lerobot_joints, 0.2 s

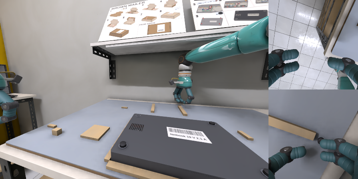R joints 108 50 -81 47 98 -85 12, 672 -269 831, -1 1 -100, 99 15 -1, 22, tips 0 -20 129, 12 19 131, -12 19 131. L joints 66 102 -44 119 -83 79 -51, 413 382 853, 0 0 -100, 1 -100 0, 47, tips 0 32 129, 12 -31 131, -12 -31 130. Torso joints 391. Base. Head 0 8. Camera 189 0 976, 99 0 -14, 0 -100 0
{"right_j1.pos": 107.8, "right_j2.pos": 49.7, "right_j3.pos": -81.4, "right_j4.pos": 47.4, "right_j5.pos": 97.5, "right_j6.pos": -84.5, "right_j7.pos": 12.5, "right_grip.pos": 17, "right_thumb_x.pos": 0.0, "right_thumb_y.pos": -20.3, "right_thumb_z.pos": 129.2, "right_index_x.pos": 11.5, "right_index_y.pos": 18.7, "right_index_z.pos": 130.8, "right_middle_x.pos": -11.5, "right_middle_y.pos": 18.9, "right_middle_z.pos": 130.5, "left_j1.pos": 65.7, "left_j2.pos": 101.8, "left_j3.pos": -44.3, "left_j4.pos": 119.4, "left_j5.pos": -82.9, "left_j6.pos": 79.3, "left_j7.pos": -50.5, "left_grip.pos": 37, "left_thumb_x.pos": 0.0, "left_thumb_y.pos": 32.4, "left_thumb_z.pos": 128.9, "left_index_x.pos": 11.5, "left_index_y.pos": -31.4, "left_index_z.pos": 131.1, "left_middle_x.pos": -11.5, "left_middle_y.pos": -31.1, "left_middle_z.pos": 130.5, "t1.pos": 390.6, "forward.pos": 0.0, "left.pos": 0.0, "turn_left.pos": 0.0, "pan.pos": -0.1, "tilt.pos": 7.9}

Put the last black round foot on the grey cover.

{"right_j1.pos": 108.2, "right_j2.pos": 44.6, "right_j3.pos": -80.9, "right_j4.pos": 37.0, "right_j5.pos": 97.2, "right_j6.pos": -85.4, "right_j7.pos": 1.1, "right_grip.pos": 17, "right_thumb_x.pos": 0.0, "right_thumb_y.pos": -20.3, "right_thumb_z.pos": 129.1, "right_index_x.pos": 11.5, "right_index_y.pos": 18.6, "right_index_z.pos": 130.7, "right_middle_x.pos": -11.5, "right_middle_y.pos": 19.0, "right_middle_z.pos": 130.4, "left_j1.pos": 65.6, "left_j2.pos": 101.9, "left_j3.pos": -44.3, "left_j4.pos": 119.4, "left_j5.pos": -82.8, "left_j6.pos": 79.2, "left_j7.pos": -50.6, "left_grip.pos": 37, "left_thumb_x.pos": 0.0, "left_thumb_y.pos": 32.3, "left_thumb_z.pos": 129.0, "left_index_x.pos": 11.5, "left_index_y.pos": -31.9, "left_index_z.pos": 130.8, "left_middle_x.pos": -11.5, "left_middle_y.pos": -31.4, "left_middle_z.pos": 131.0, "t1.pos": 390.7, "forward.pos": 0.0, "left.pos": -0.2, "turn_left.pos": 0.0, "pan.pos": -0.1, "tilt.pos": 8.0}
